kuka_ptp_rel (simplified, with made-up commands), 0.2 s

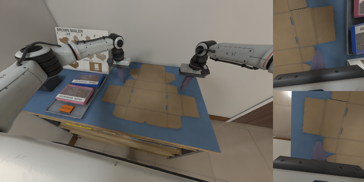R joints 99 21 -120 58 -67 72 -149, 598 -197 32, 0 1 -100, -1 100 1, 0. L joints 85 27 -90 61 87 -86 34, 593 216 32, 0 0 -100, -1 100 0, 0. Torso joints 315. Base. Head 12 50. Camera 145 16 479, 63 13 -77, 21 -98 0

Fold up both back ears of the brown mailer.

R: PTP_REL {A1 -0.41, A2 -0.63, A3 -0.10, A4 -0.88, A5 -0.04, A6 0.34, A7 -0.21}
L: PTP_REL {A1 -0.30, A2 -0.17, A3 -0.01, A4 -0.18, A5 -0.18, A6 0.26, A7 0.01}
